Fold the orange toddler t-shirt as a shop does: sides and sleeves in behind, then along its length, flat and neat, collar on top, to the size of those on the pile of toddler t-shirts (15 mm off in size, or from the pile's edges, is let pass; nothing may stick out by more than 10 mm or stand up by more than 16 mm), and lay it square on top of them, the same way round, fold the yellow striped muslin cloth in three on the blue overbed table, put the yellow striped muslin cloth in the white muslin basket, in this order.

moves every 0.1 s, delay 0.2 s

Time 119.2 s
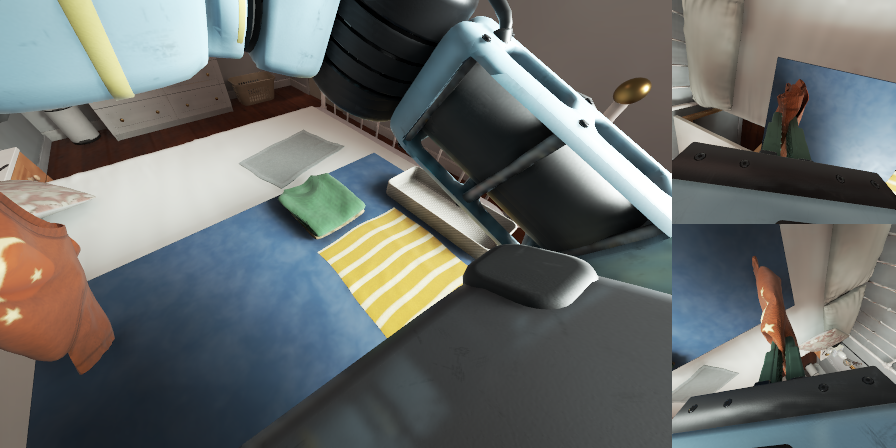C548 R417540280448583518425465445006e511509309 L402541300468593483575536555008e403502236 E469549

R514516510500500499500 L514516510501500499500
R515516511501500499500 L515517512501500499500
R516517512 L516517512501500499500
R516519512501500498500 L516518512501500499500
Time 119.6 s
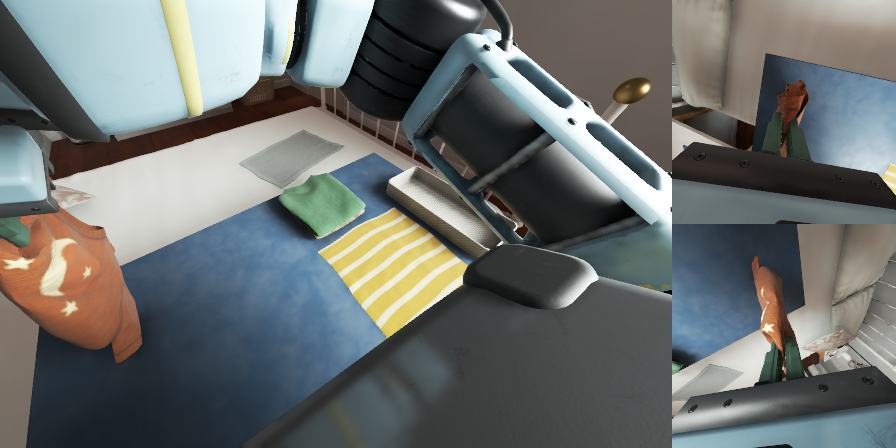C548 R423546284449584519424467444006e516512314 L408548305470594484576534556008e405505240 E469549

R516519512 L516519512501500499500
R516519512501500498500 L516520512501500498500
R517520513501500498500 L517521512501500498500
R517521513501500498500 L517521512501500498500
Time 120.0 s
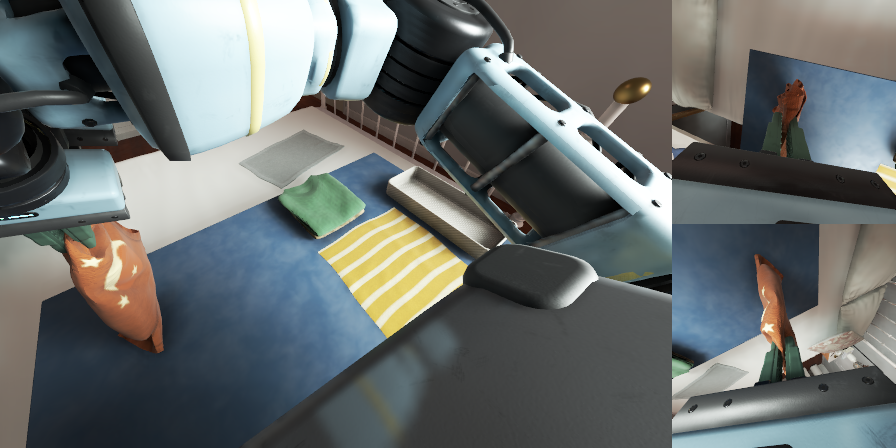C548 R430554290451585520423469444006e522516320 L415556310471595486576531556008e408509245 E469549

R517522512501500498500 L517521513502500498500
R517522512502500498500 L516521513
R517521512502500498500 L516522512501500498500
R517522512501500498500 L516522512502500498500
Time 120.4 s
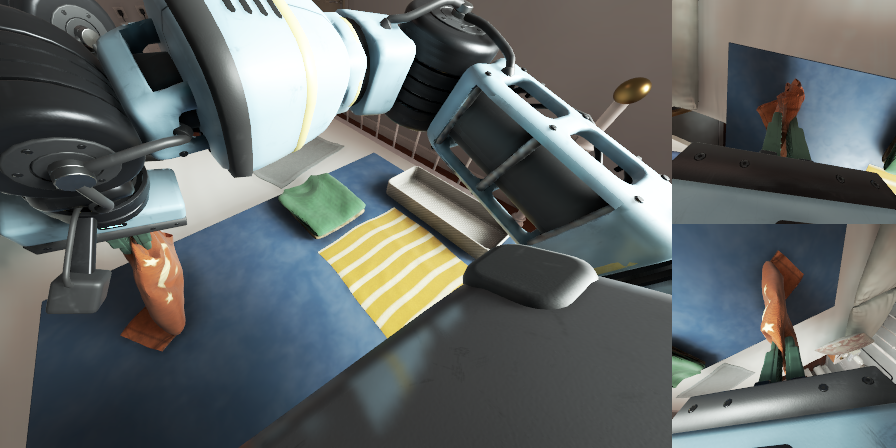C548 R437564295453586522422472443006e529520325 L422565316475596488577528557008e411514250 E469549

R516522512501500498500 L516521512502500498500
R516521512502500497500 L517522512502500498500
R516521512502500497500 L516521512502500497500
R516521512502500497500e512505505 L516521512502500497500
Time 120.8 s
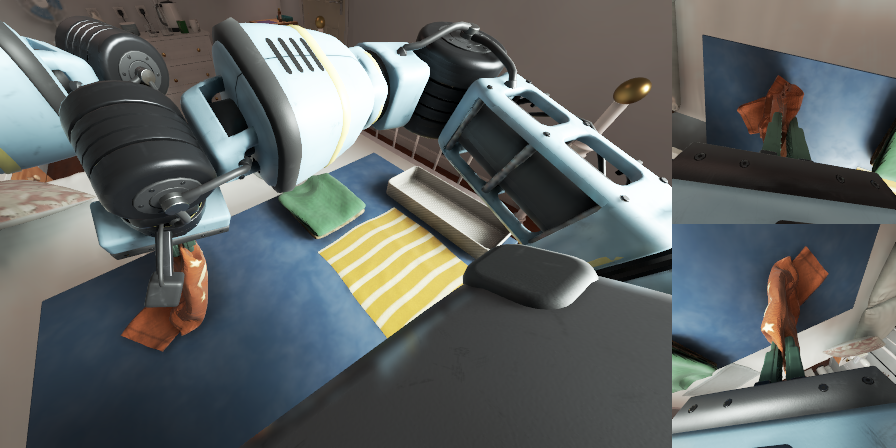C548 R444573300456587524422476442006e535525328 L429575321477597490578524558008e415520255 E469549

R516520512502500497500 L515520512502500497500
R516519511502500498500 L515520511502500498500
R515520511502500498500 L514519511502500498500
R514520510502500497500 L514520511502500498500
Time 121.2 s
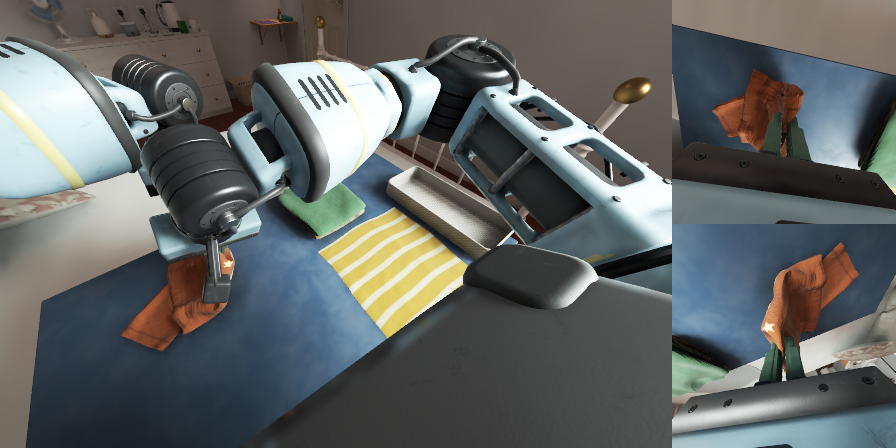C548 R452582306460588526421481442006e540528331 L436583326482598493579519558008e419526258 E469549

R513519510502500497500 L513519510502500497500
R513518509502501497500 L513518509502500497500
R512517509502501498500 L512517509502500498500
R511517509502500498500 L511517508502500498500
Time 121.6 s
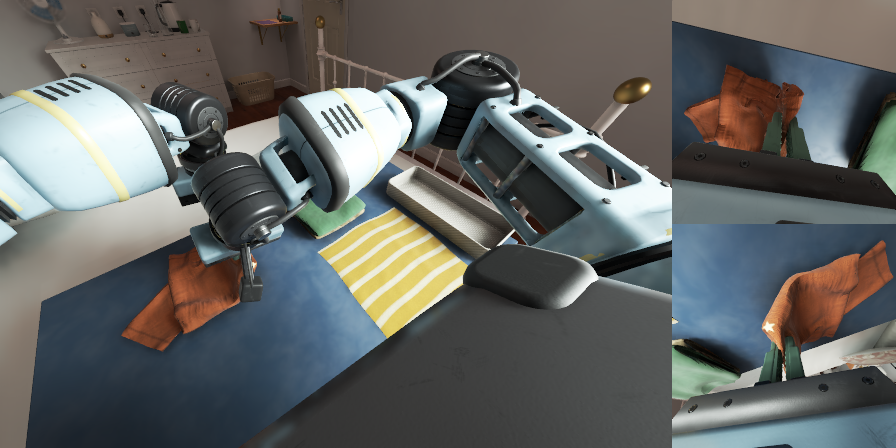C548 R458591310463588529420486441006e544532332 L442592331485599495580515559008e424531261 E469549

R511517508501500497500 L510517508502500498500
R510515507501500498500 L509516507502500498500
R509514506501500498500 L509515507502500498500
R508514506501500498500 L508513506502500498500
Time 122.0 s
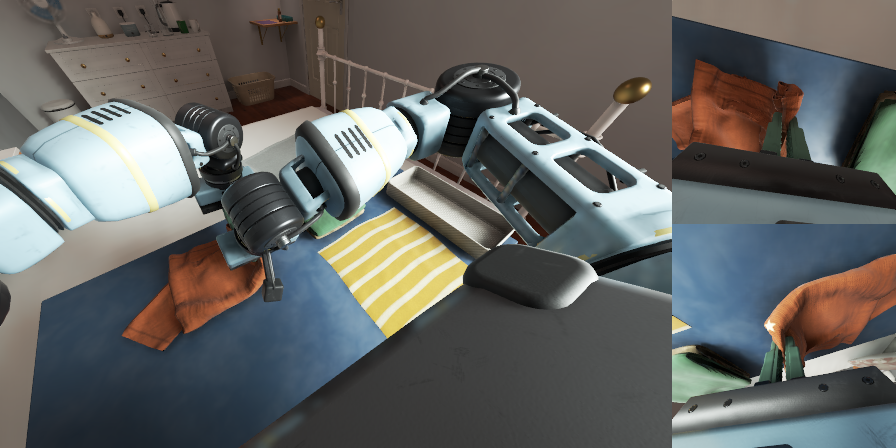C548 R462598314466589531420490441006e548535333 L447599334488599498580511559008e427536263 E469549

R507512505502500498500 L508512505
R505507503 L504507503
hold
hold
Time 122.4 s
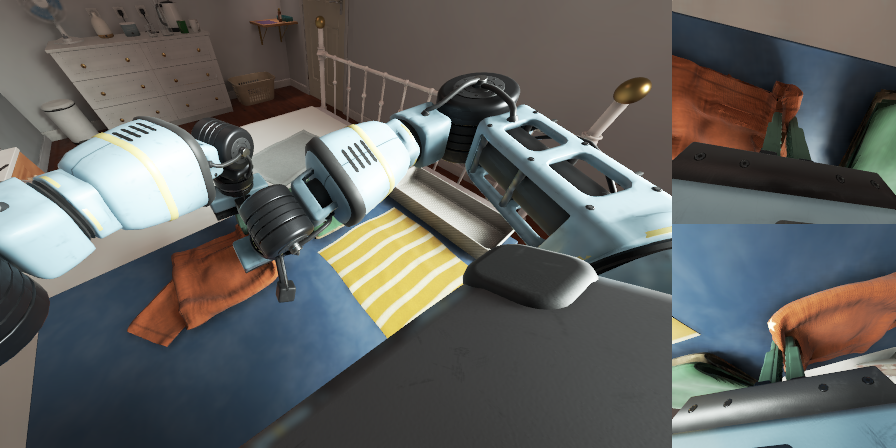C548 R466603316468589533420493441006e549537334 L450605336490600500580508559008e430539264 E469549

L500501501
L500501501
hold
hold
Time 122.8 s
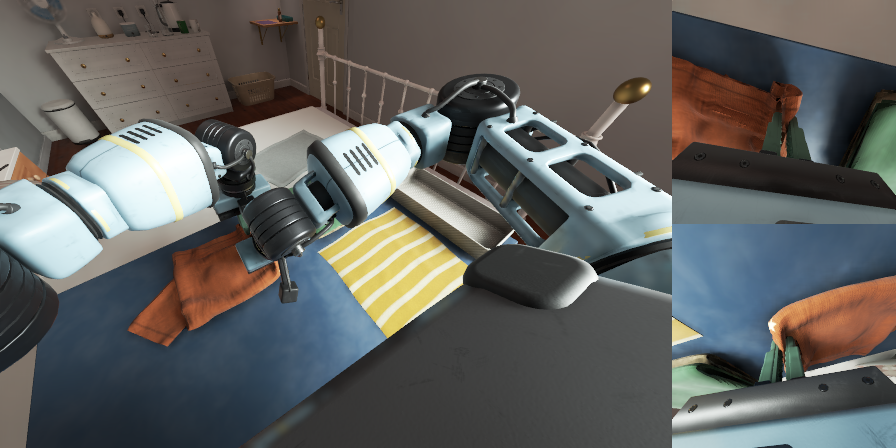C548 R466604316468589533420493441006e549537334 L450605337490600500580508559008e430539265 E469549

hold
R501499501501500499530 L501498501501500498527
R502496502501500497500 L503496501502500496500
R502493502502500496500 L503494501503499495500
R501491502503500496500 L502492502503499495500
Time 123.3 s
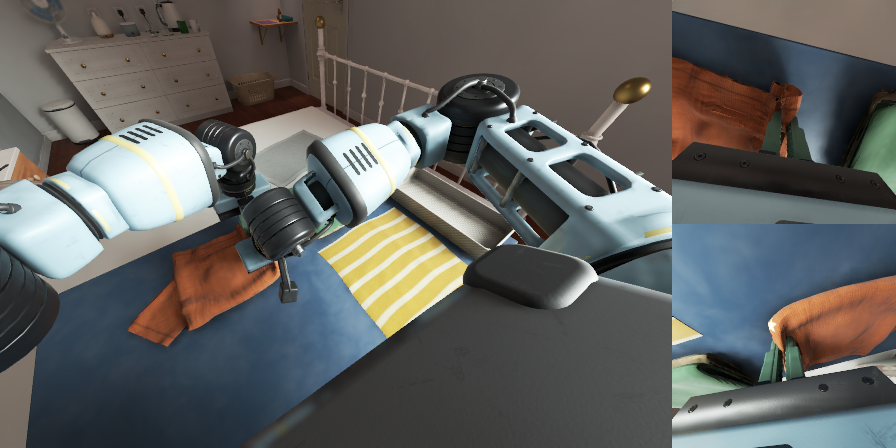C548 R466603316469589534419494441020e549536334 L451604337492600501580506559023e429539264 E469549

R500489500503500496500 L501488501503500496500
R500486500502500497500 L500485500503500497500
R499483499501500498500e496484498 L499483499502500498500
R499482499502500498500e495485496 L499482499501500498500
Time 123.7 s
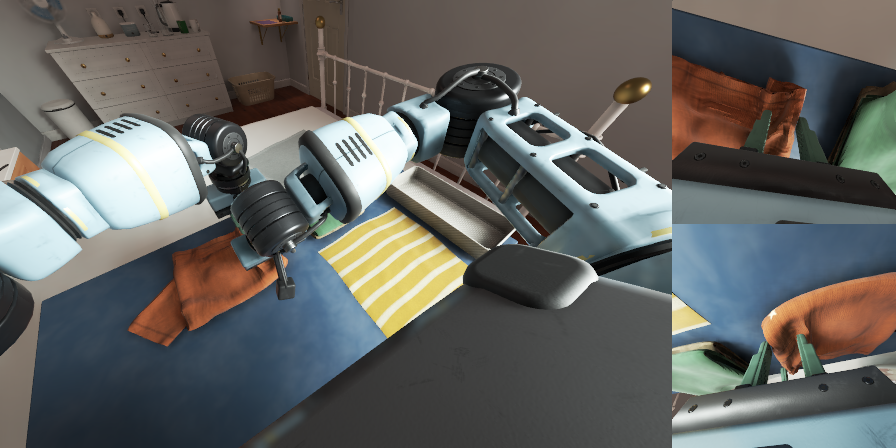C548 R467599317474589537419501441036e546532333 L452600337499600505580498560035e424537262 E469549

R498482499502500498500e495488497 L498481499501500498500
R497483498e496489497 L497482498501500498500
R494483496500500499500 L495484496e492488495
R493485494 L493486494
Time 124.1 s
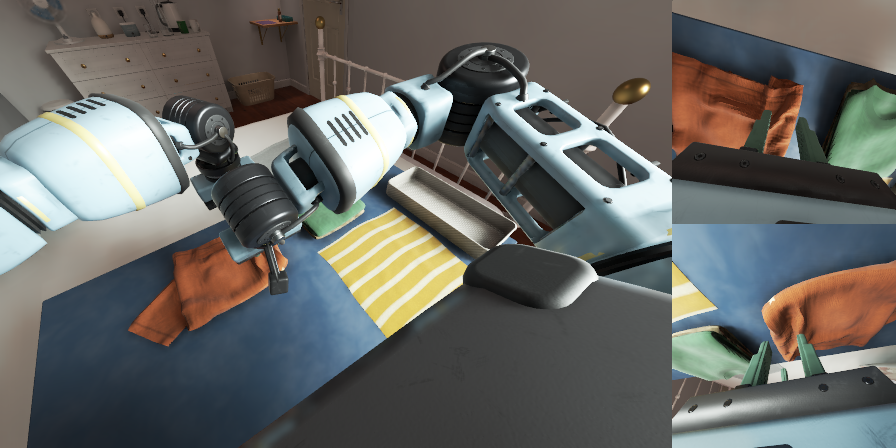C548 R466592317477589539419505441036e544527332 L451593337501600507580494560035e421533261 E469549

R492486494 L492485494501500499500
R492489494501500499500 L492488494
R492490495 L492490495
R494493496 L493493495
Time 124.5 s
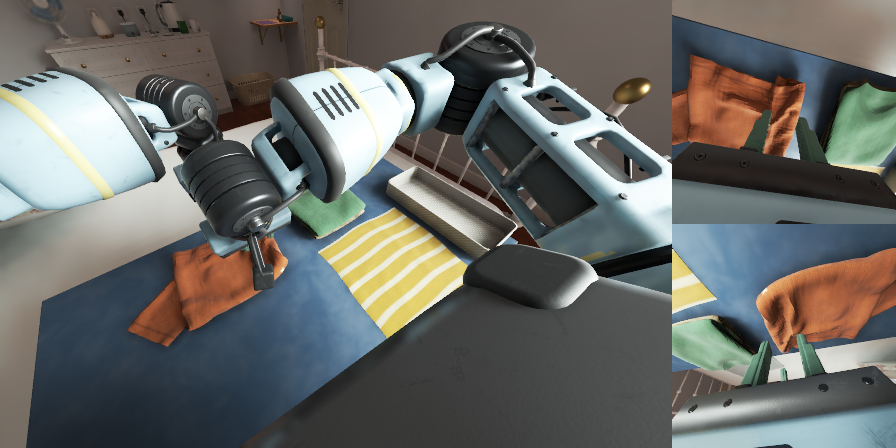C548 R463585314478589539419506441036e540523330 L448586335503600508580493560035e417528258 E469549

R497497498 L497496497
R499499499
hold
hold
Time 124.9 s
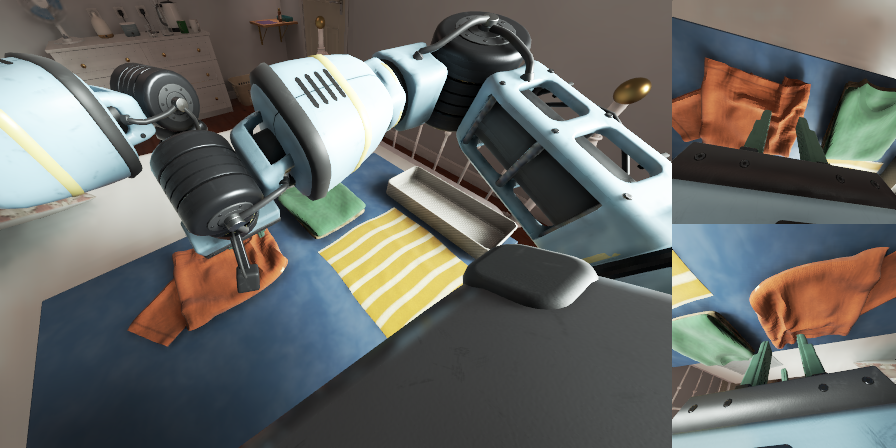C548 R461582313478589540420507441036e539522329 L446583333503600508580493560035e415527257 E469549

R505500504499501501500 L495500499500501500500
R509500507498502502500 L490500497500502500500
R511501509497503503500 L488501496499502501500
R511501509497503503500 L488501495499502501500
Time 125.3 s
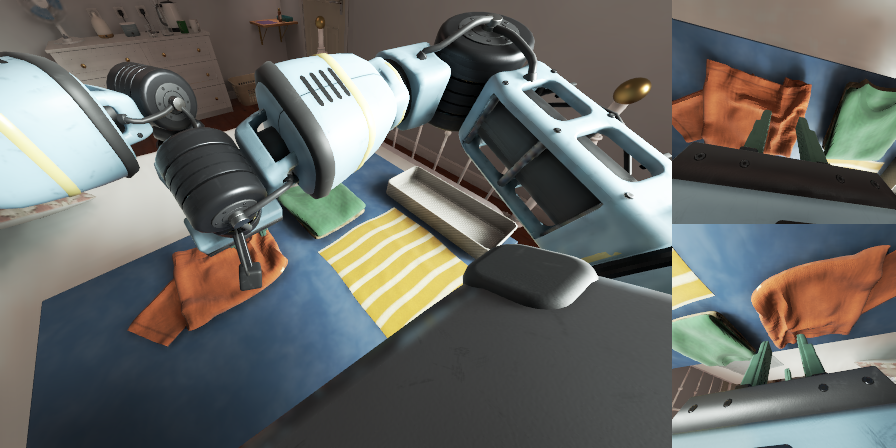C548 R463582314477589539419505442036e542522330 L444583332503600508581493559035e414527256 E469549

R512501509497503503500 L486501495499502501500
R512501509496503503500 L486500495499503501500
R511501510496503503500 L486500495499503501500
R510501510496504504500 L485501495499503501500
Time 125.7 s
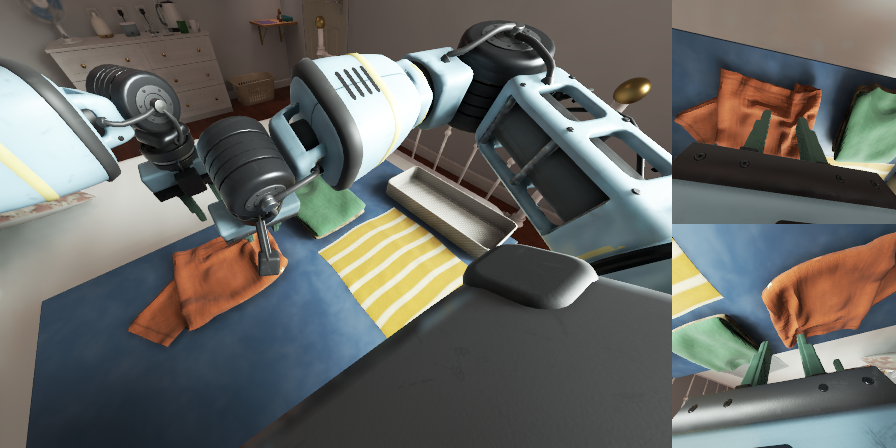C548 R468583318475590536416498446036e550524332 L438584330502600507583495556035e411527254 E469549

R509501508496504504500 L485501495499502501500
R508501507496504503500 L486501495499503501500
R505501506495506503500 L486501495499503501500
R502501505494508502500 L487501495499503501500
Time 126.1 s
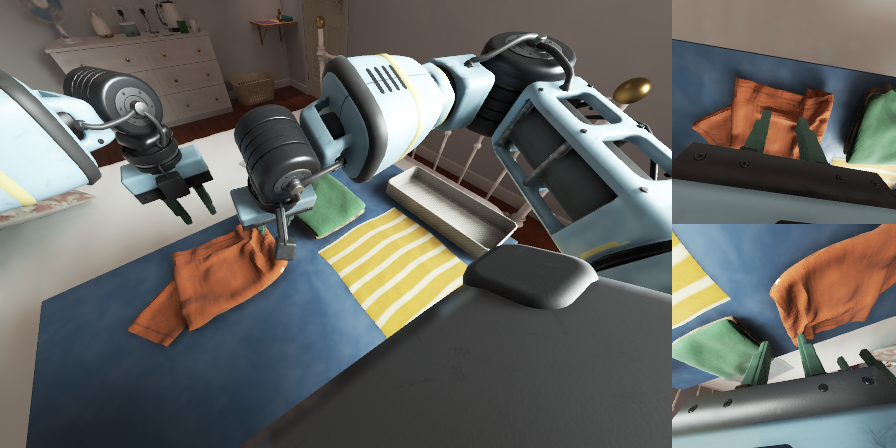C548 R472583322472591532413490451036e558527334 L432584328500600505585497552035e407527252 E469549

R501501505493511501500 L487502495499503501500
R500501505492513500500 L487502495499504501500
R498501507491514500500 L488501495500507501500
R497502507491514500500 L489501495501511501500
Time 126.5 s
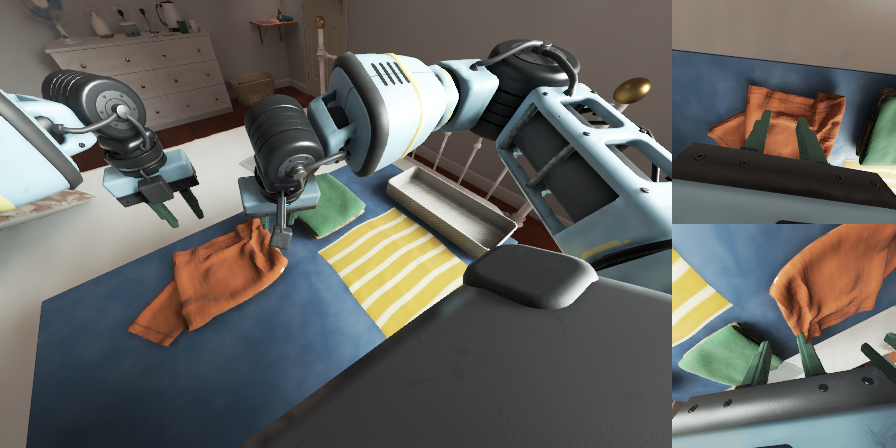C548 R472583324475593526407484467036e559528334 L426585326499600504588499548035e405528249 E469549

R497502508491515500500 L489501495501513500500
R496501509490515500500 L489502495501514499500
R495501510490515501500e496500499 L489502495502515499500
R494502510490515501500e495501500 L490502495502515500500
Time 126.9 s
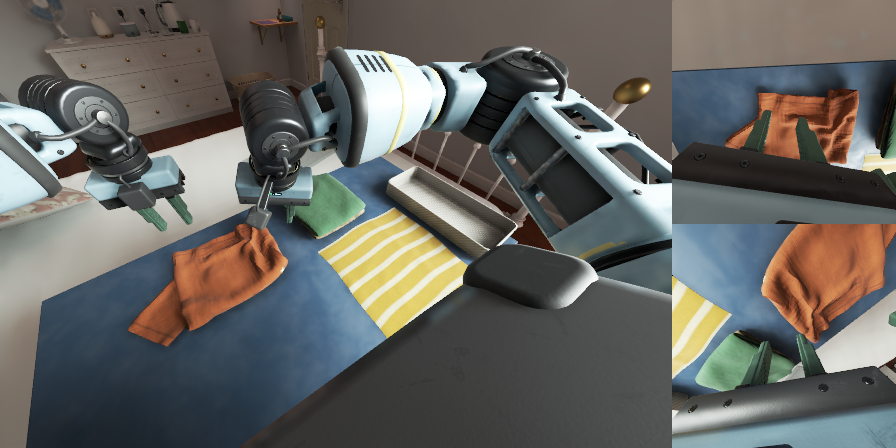C548 R471584328480596518402481491036e557530334 L421585324500600505595499531035e400528246 E469549

R494502510491515500500 L490502495502515500500
R494502510490514500500 L490502495502515499500
R494502510490515500500 L491503495501515499500
R493502510491515500500 L492503496501515500500
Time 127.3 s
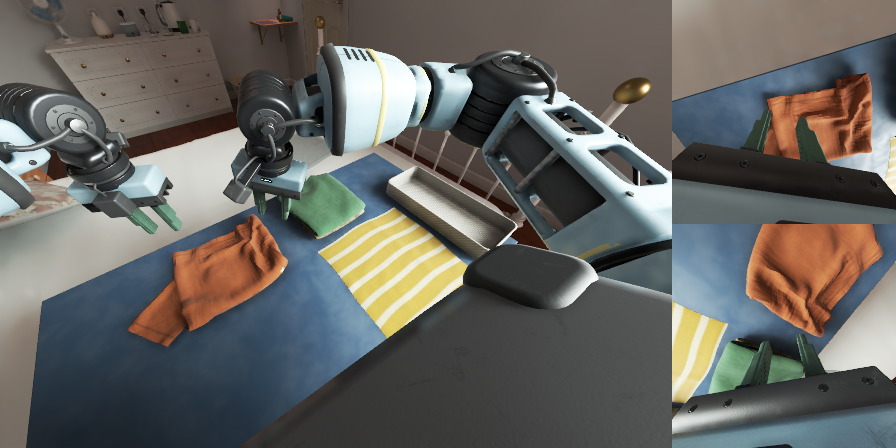C548 R468585332482598507403481516036e555531334 L417586321502600508600497508035e396530242 E469549

R493502510491514500500 L493503497502515500500
R493502509492513500500 L494502497502515499500
R493503508494512499500 L495503497502514499500
R493504508495511499500 L497503498502514500500
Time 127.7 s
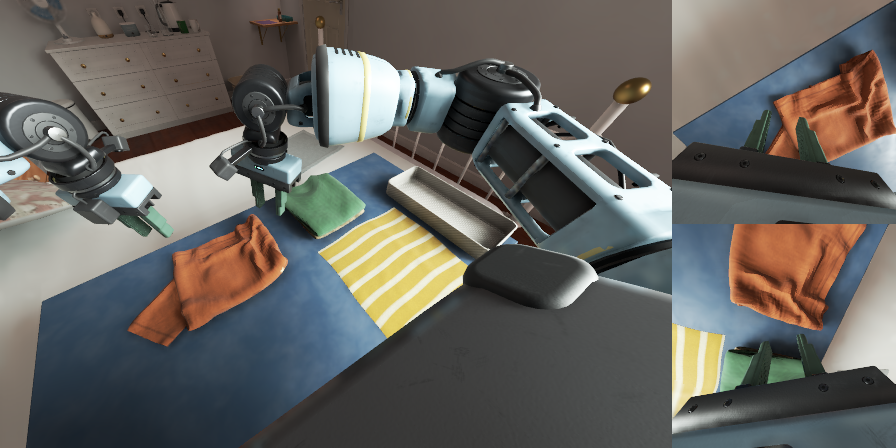C548 R465586337483599498409486539036e551534334 L414587320505599510599497485035e393531239 E469549

R492505508495510499500 L498503500501514499500
R491505507495510499500 L499503501501515499500
R491505507496510499500 L499505501502515498500
R491505506496509499500 L500505500502514498500
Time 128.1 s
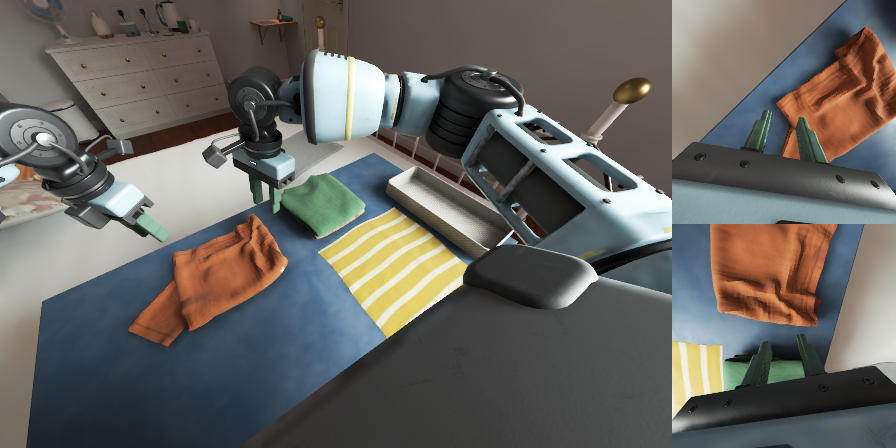C548 R461588340484598492416491554036e546535333 L413589319508599511593497464035e392533238 E469549

R490506506496508499500 L500505500502514498500
R490506506496509499500 L500505501502514498500
R490506505496509499500 L500506501502513498500e500501501
R490506505497508499500 L501506501502512498500e500502501
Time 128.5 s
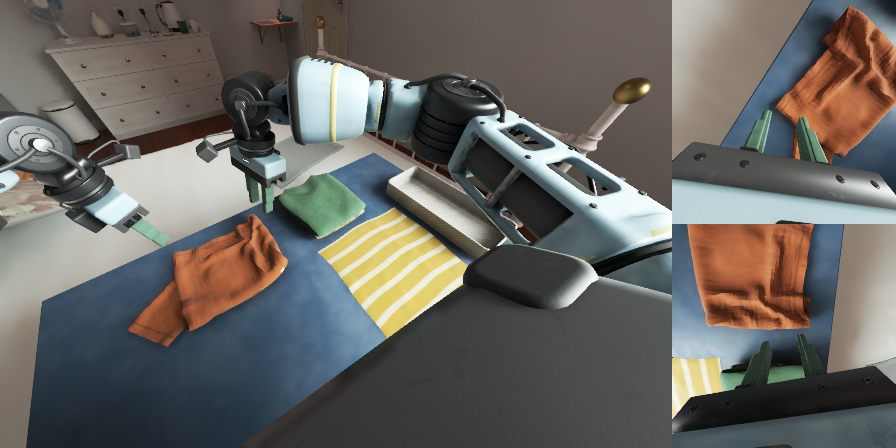C548 R457590343485598488424496565036e541537332 L412591320513599511583495444035e391536237 E469549

R490506505497507499500 L501505501501512498500
R491506504497507499500 L501506501501511498500
R491505504497507499500 L502506502502511499500
R491505504497507499500 L502506501502510499500
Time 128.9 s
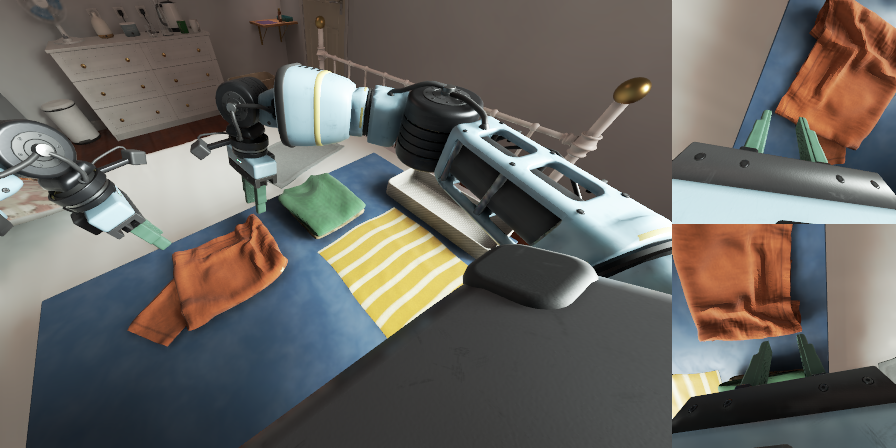C548 R453593345485598485432501574036e535539330 L413593320518598510571494430035e391538238 E469549

R491505504497506499500 L502505501501510499500
R492505503498505499500 L502504502501509499500
R496503502499503499500 L502503502
L501501500500501499500
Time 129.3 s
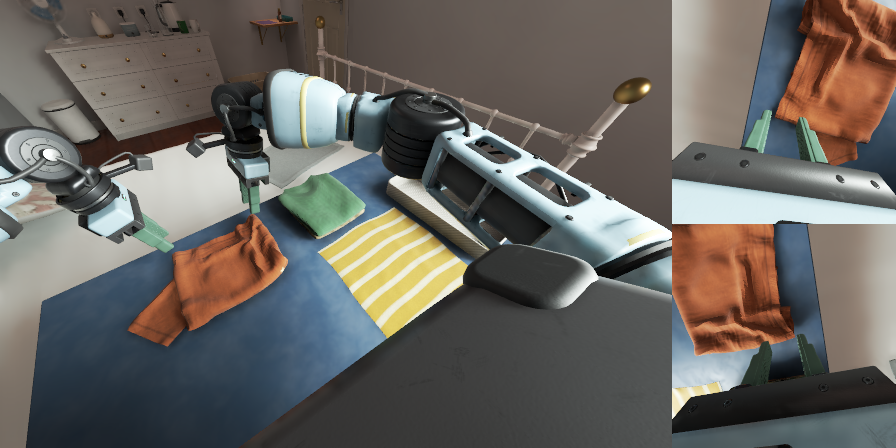C548 R449595346485597482440505580036e529541328 L414596321521597510560495420035e392540239 E469549

R500500500
L499500500500500500500
hold
L500500500
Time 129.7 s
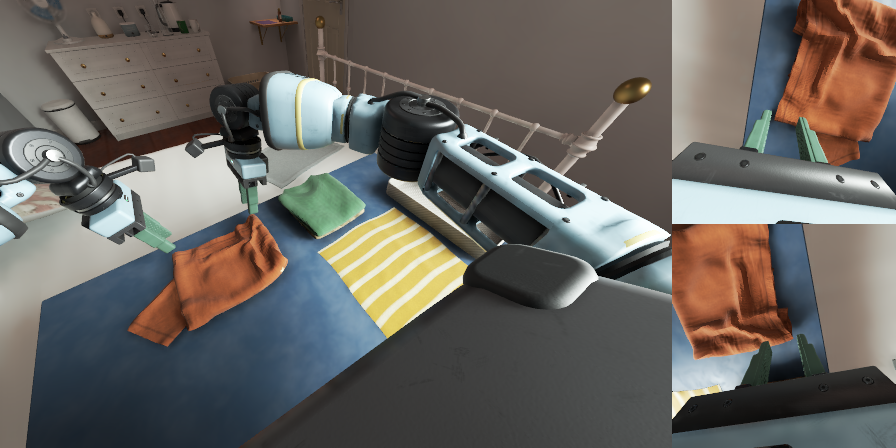C548 R449595347485597482440506580036e529541328 L414596321522597509559495420035e392540239 E469549

R500502500 L501502500
R500504500 L500504500
R499507500 L500507500
R499509500 L500508500
